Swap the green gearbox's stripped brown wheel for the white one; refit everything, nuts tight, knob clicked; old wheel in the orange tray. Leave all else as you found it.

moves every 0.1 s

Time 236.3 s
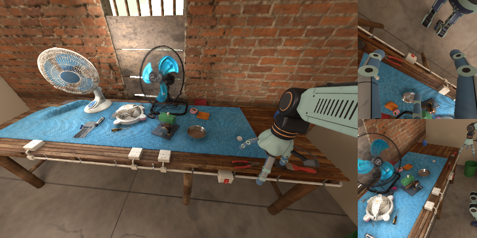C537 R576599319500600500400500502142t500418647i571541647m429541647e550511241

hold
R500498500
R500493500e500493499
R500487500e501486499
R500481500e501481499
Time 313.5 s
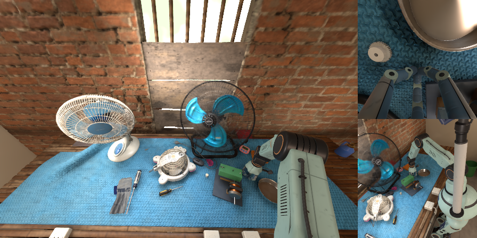C537 R621706362500600500417500444000t500491646i506505645m494504645e593577316

R500505500500500500500t500505498i496496498m504497498
R500502500
Ri496496497
Rm504496497
R500500500
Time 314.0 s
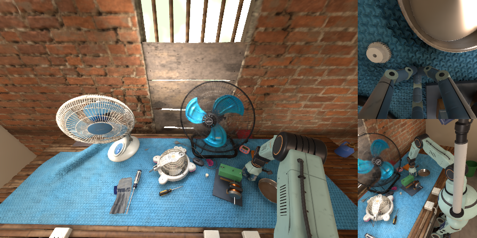C537 R621707362500600500417500444000t500491646i506505645m494504645e593578316

hold
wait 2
Rt500505497m503497498
Rt500502499i499499499m501499499
Rt500499500i501500500m499500500
R500501499t500497500i503501500m498501500
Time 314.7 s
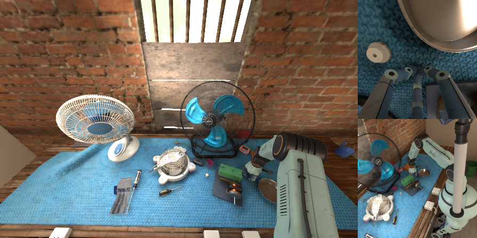C537 R621707362500600500417500444002t500490646i507506645m493504645e593577316

Rt500495500i504502500m496502500
Rt500487500i510505501m488507501
Ri510505501m488507501
Rt500493500i509504501
Rm496502501
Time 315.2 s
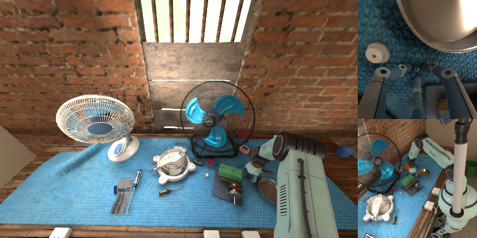C537 R621707362500600500417500444027t500477646i517510646m482511646e593577316

hold
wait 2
R500499500
hold
R500499500
hold
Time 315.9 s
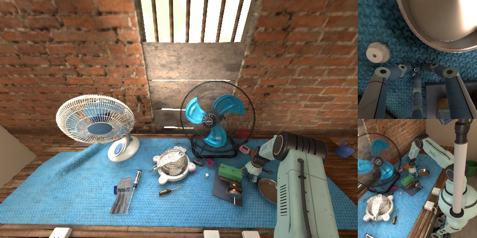C537 R621707362500600500417500444030t500477646i520511646m480511646e593577316

hold
R500493500
R500485500
R500473500
R500462500
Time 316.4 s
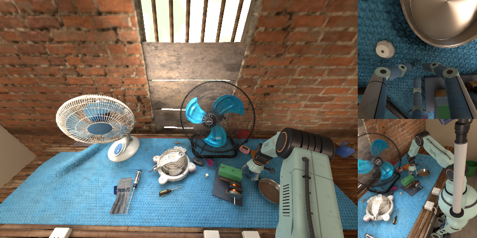C537 R621698362500600500417500444030t500477646i520511646m480511646e592572314

R500453501500501500500
R499450500500503500500
R493449498499511501500
R485452496499522501500
R477466494499532500500
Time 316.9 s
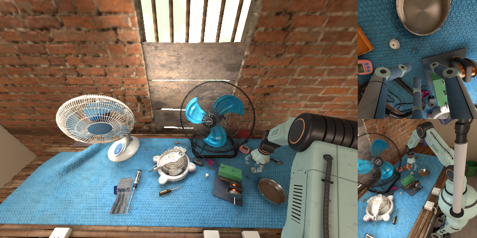C537 R617672361500600500406500465030t500477646i520511646m480511646e586552306

R472482493499539500500
R470492494500543500500
R471498495500543500500
R470500495499544501500
R470500497500543501500
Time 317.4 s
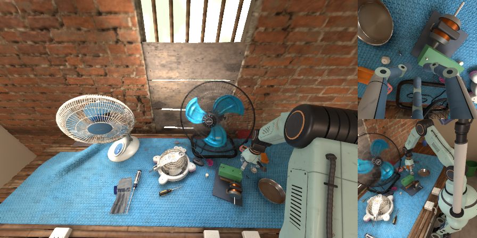C537 R600668357500600500410500544030t500477646i520511646m480511646e577544303

R471501499500543500500
R470500502500543500500
R470500504499544500500
R470501505499544501500
R470501507500544501500
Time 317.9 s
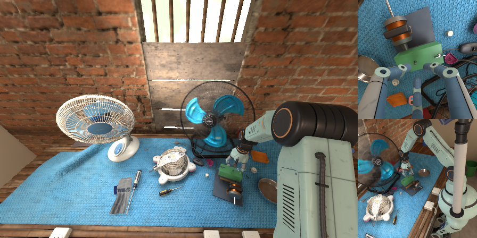C537 R584669359500600500472500596030t500477646i520511646m480511646e569542304

R471500508500542500500
R472500509500541500500
R475502508500538500500
R482508506500528500500
R490512503500516500500
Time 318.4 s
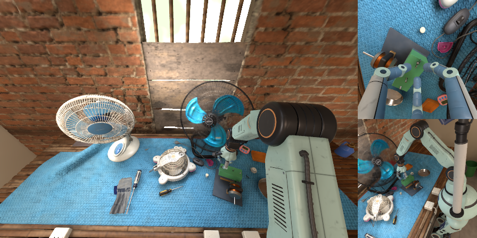C537 R571671363500600499536500593030t500477646i520511646m480511646e562543307

R496508501
R499503500501501501500
hold
R500500500500500500500
hold
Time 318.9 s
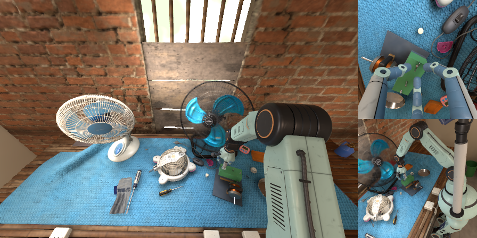C537 R571672363500600500539500592030t500477646i520511646m480511646e561545308

hold
R500504500500497500500i499500500m501500500
R500509499500495500500i500500501m500500501
R500511499500496500500m500500501
R500509500m499500500
